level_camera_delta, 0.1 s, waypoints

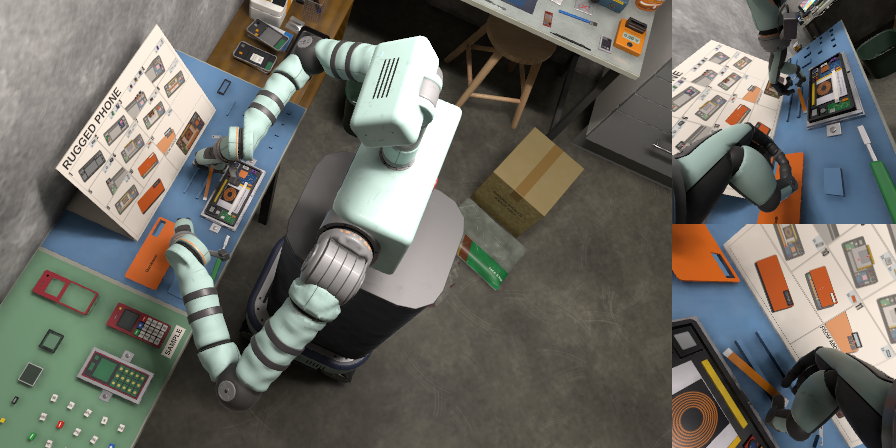R -65 1478 717, 15 99 5, -96 14 22, 5, tips 15 27 91, 15 52 91, 5 37 62. L -107 1435 507, 0 100 0, 30 0 -95, 0, tips 15 -35 88, 16 -43 89, 6 -37 55. Base. Camera 2297, 16 92 37, 98 -17 0

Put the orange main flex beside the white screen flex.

R497508496499500501499t500501499i500500500m500499500 L500501501500501500500t501492494i502508495m500500497 B500500500
